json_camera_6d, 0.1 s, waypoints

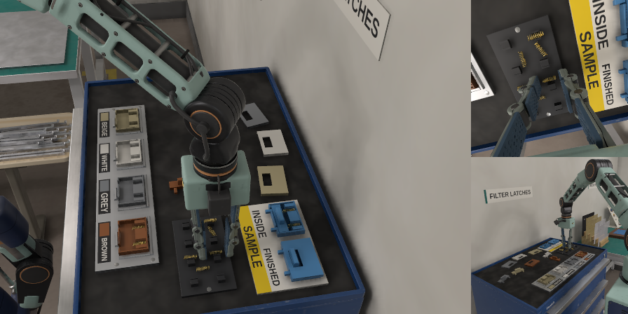R -33 147 857, -2 75 66, 99 -9 14, 32. Camera 716, 2 -74 -67
{"arm": {"position": [-0.033, 0.147, 0.857], "rotation": [-0.165, -0.659, 0.734, 0.986, -0.093, 0.138], "gripper": 0.032}}

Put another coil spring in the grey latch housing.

{"arm": {"position": [-0.034, 0.148, 0.858], "rotation": [-0.165, -0.659, 0.734, 0.986, -0.093, 0.138], "gripper": 0.021}}
